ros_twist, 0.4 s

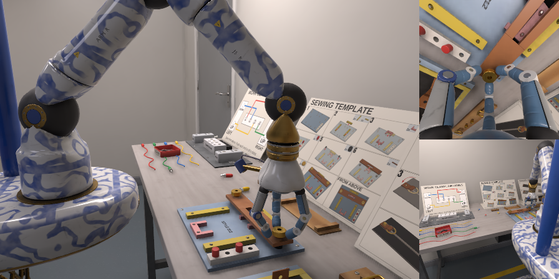R 481 -214 49, -1 0 -100, 99 10 -1, 31, tips 0 -24 146, 20 11 146, -20 12 146. Base. Camera 177 -697 360, 31 93 -22, 95 -32 0

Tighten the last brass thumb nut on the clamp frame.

twist: {linear: {x: 0.001, y: 0.000, z: 0.001}, angular: {x: 0.01, y: -0.01, z: 2.18}}
gripper: {position: 0.034}
thumb: {thumb_x: 0.000, thumb_y: -0.002, thumb_z: 0.003}
index: {index_x: 0.001, index_y: 0.002, index_z: 0.003}
middle: {middle_x: -0.004, middle_y: 0.002, middle_z: 0.003}
cmd_vel: {linear: {x: 0.000, y: 0.000}, angular: {z: 0.000}}
